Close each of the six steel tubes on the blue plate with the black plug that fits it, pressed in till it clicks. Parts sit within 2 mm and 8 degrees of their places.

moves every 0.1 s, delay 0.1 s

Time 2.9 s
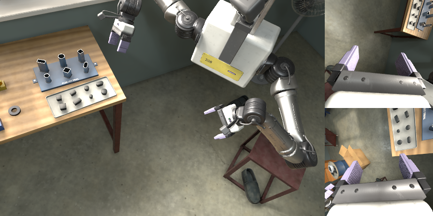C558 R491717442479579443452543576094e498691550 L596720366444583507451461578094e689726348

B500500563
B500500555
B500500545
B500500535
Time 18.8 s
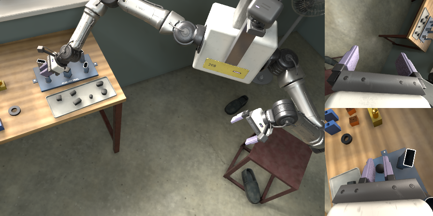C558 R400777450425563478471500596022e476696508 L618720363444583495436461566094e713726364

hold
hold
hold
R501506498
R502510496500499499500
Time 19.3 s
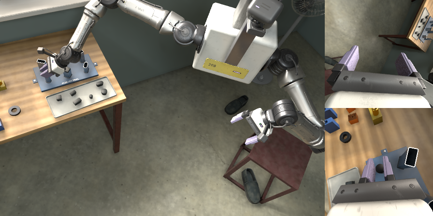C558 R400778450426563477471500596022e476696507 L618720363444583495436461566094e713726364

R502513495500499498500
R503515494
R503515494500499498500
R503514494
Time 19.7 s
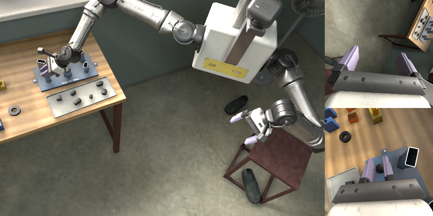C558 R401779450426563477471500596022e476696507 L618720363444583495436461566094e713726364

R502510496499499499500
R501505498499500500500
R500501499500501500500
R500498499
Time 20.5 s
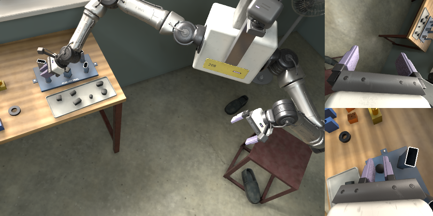C558 R400779450426563478471500596023e476696507 L619720363444583495436461566094e713726364

hold
hold
hold
hold
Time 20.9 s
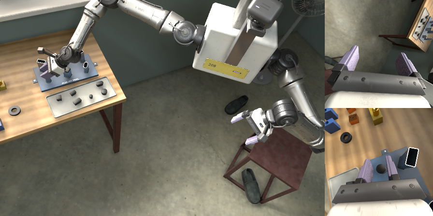C558 R400778450425562477471500596035e476696507 L618720363444583495436461566094e713726364

hold
R500495500
R501486498
R507484490500500500504
R517492477500499499500e500502501
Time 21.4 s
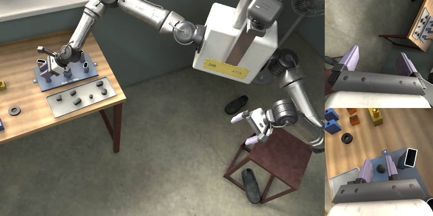C558 R401774450425562477471500596035e477694508 L618720363444583495436461566094e713726364

R525502466500498499507e496508493
R528508461e494512488
R527510463500499500500
R525509465500498500500
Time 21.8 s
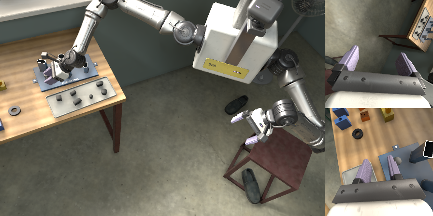C558 R411775436426563476470500595042e475698504 L619720363444583495436461566094e713726364

R520507472
R514506480
R508503489
R503501495
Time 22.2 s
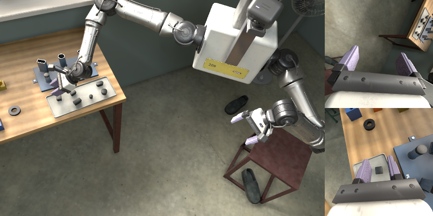C558 R419778425427563475468500595042e473702500 L618720363444583495436461566094e713726364

R501500499
hold
hold
R500507501
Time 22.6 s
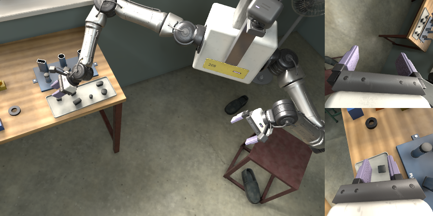C558 R419778425427563475468500595042e473702500 L618720363444583495436461566094e713726364

R500515501500500500497
R500520500
R500520499
R500516500
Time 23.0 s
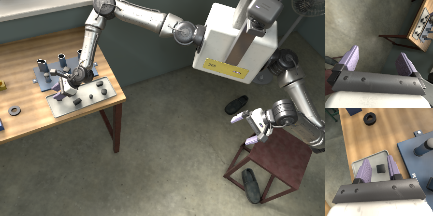C558 R419785425427563475468500595039e472705497 L618720363444583495436461566094e713726364

R500511500
R500506500
hold
hold
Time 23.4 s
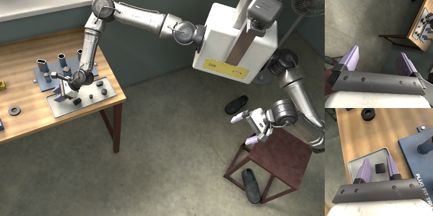C558 R419788425427563475468500595039e472706496 L618720363444583495436461566094e713726364

R500500501501499500461
hold
R500500500500500500500
hold
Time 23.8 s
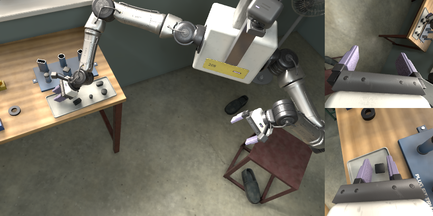C558 R419788425427563475467500595037e472706496 L618720363444583495436461566094e713726364

hold
hold
hold
hold
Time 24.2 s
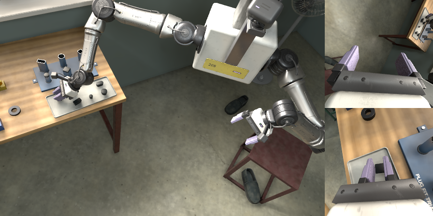C558 R419788425427563475468500595023e472706496 L618720363444583495436461566094e713726364

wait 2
R501488504500502500500
R503476510500506500500
R505464520500510500500
R507460527500514500500
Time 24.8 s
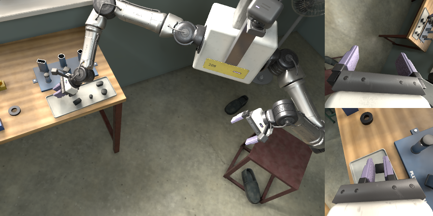C558 R420782428425563479473500596023e473703498 L618720363444583495436461566094e713726364

R510463534500517500500e511479527
R512472539500519500500e511485525
R513483542500520500500e510486520
R513490544500520500500e509485515
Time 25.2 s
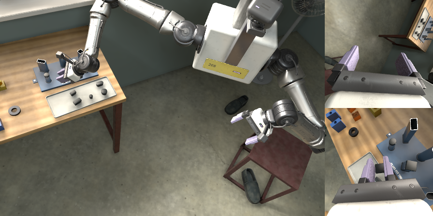C558 R425767444422563500501500600023e478693511 L618720363444583495436461566094e713726364

R514495544501520500500e508489513
R514497544501521500500e508490514
R515499544500521500500e508492512
R515499544500520500500e509491513
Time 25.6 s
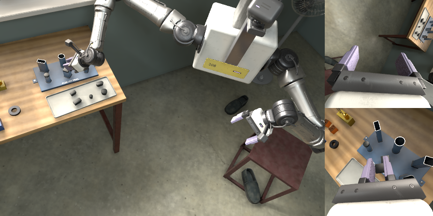C558 R431766463426563523529500596023e481689516 L618720363444583495436461566094e713726364

R515498544500520500500e510491514
R514498543500520500500
R514499541500519499500
R514498537500517499500
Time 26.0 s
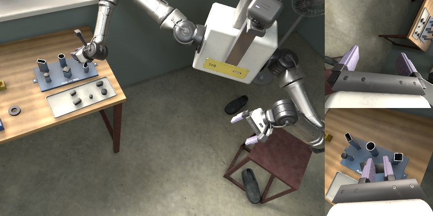C558 R437765480435563542554500584023e486685522 L618720363444583495436461566094e713726364

R511498529501513500500
R507500520501509500500
R503500510500505500500
hold
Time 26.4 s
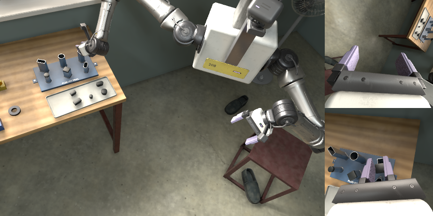C558 R440765490442563551566500575023e488682524 L618720363444583495436461566094e713726364

hold
hold
R495501503e501503503
R491502508
R490503509
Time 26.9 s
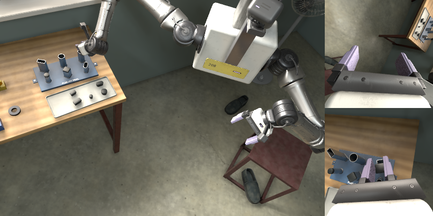C558 R439765490442563551566500575023e488683525 L618720363444583495436461566094e713726364

R493504507
R496506503
R499507501
R500508500
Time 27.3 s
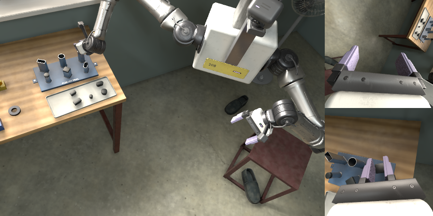C558 R436767493442563551566500575023e488683525 L618720363444583495436461566094e713726364

R500509500
R500509499
R500508499
R500505499
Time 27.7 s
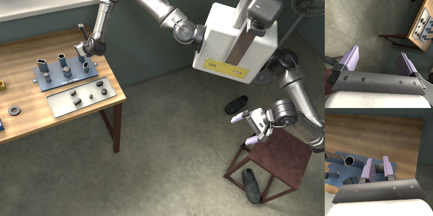C558 R436771493442563551566500575023e486685523 L618720363444583495436461566094e713726364

hold
hold
R500506498499499499500
R500509496498498498500
R500513495497498498500
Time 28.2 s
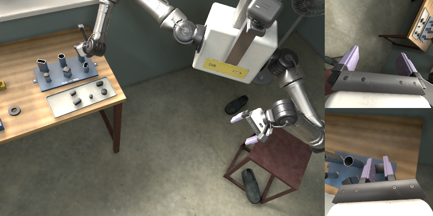C558 R436771493442563551566500575023e486685523 L618720363444583495436461566094e713726364

R500515494497498498500
R500516493497498498500
R500514494
R500509496498499500500
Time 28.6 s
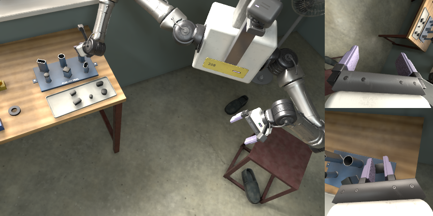C558 R436771493442564550565499576023e486685523 L618721363444583495436460566094e713726364

R500504498499500501500
R500501499500500501500
R500498499500500501500
Re501502503
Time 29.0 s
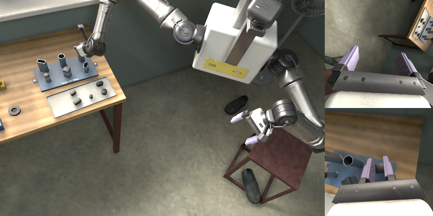C558 R436771493442564551566499576023e486684523 L618720363444583495436461566094e713726364

hold
hold
R500498499501500501500
hold
hold
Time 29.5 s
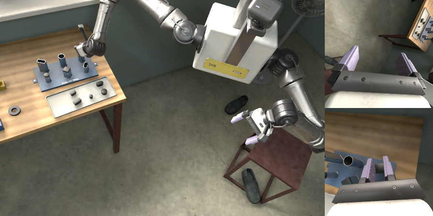C558 R436771493442564551566500575023e486685524 L619720363444583495436461566094e713725364

R500498499500500501512
hold
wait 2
R500499500
hold
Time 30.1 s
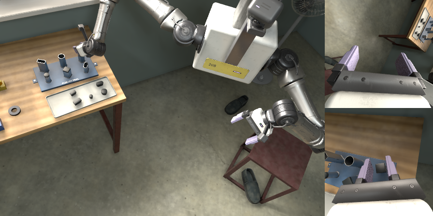C558 R436771493441563551566500575035e486685524 L618720363444583495436461566094e713726364

R500499500
R502490498500501500500
R506482494500502500510
R516487481500505499500
R526499468499508499517
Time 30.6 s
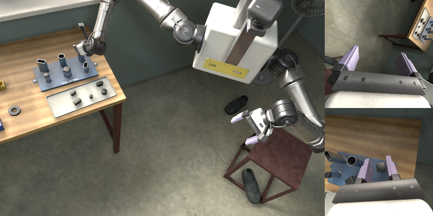C558 R437767492442563552567500574035e487683524 L618720363444583495436461566094e713726364

R533509458499510499500
R534512458499510499521
R533515459499510499500e479530469
R532517460499509499504e481532468
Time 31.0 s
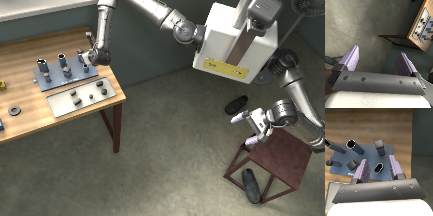C558 R452769475451565558577500564057e479693513 L618720363444583495436461566094e713726364

R531519462499509499500e483531465
R528519466499508499500e486525463
R521515474499506499500
R514510483500504499500
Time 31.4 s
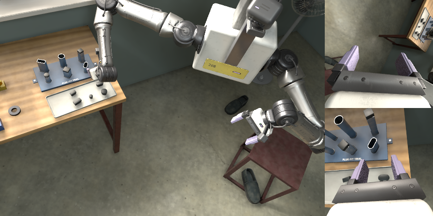C558 R463776461458566562583500555058e474703501 L619720363444583495436461566094e713726364

R507506492
hold
hold
hold
